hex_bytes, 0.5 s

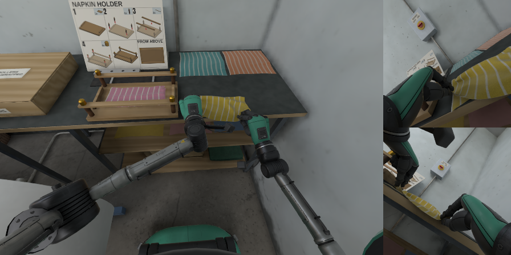R 204 458 408, -21 43 88, -11 -90 41, 0, tips 15 39 125, 24 47 125, 7 50 127, -10 42 57, -22 42 51. L 12 442 442, -7 77 63, 10 64 -77, 0, tips 15 -43 126, 25 -49 125, 9 -53 126, -10 -43 56, -22 -42 51. Base. Head -4 44. Camera 468, 1 79 61, 100 -1 0

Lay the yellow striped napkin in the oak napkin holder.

7BF9277C795E7D6808FFF8008008008008008008008008007F480A7FA8008008008127C37248E3871866FFF800800800800800800800800800800800800800800800800800800800800
